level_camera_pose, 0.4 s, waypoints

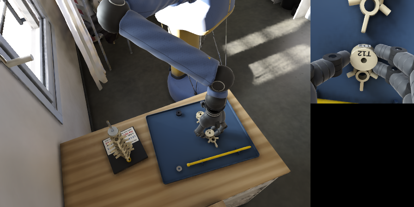R 152 903 460, 0 100 0, 94 0 35, 35, tips 0 -29 176, 15 28 178, -15 28 178. Base. Camera 935, -9 81 58, 99 11 0
R538726365500600500594500535035t500500500i500500500m500500500 B500500500

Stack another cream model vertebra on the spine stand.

R538726365500600500594500535017t500512496i500491498m500493498
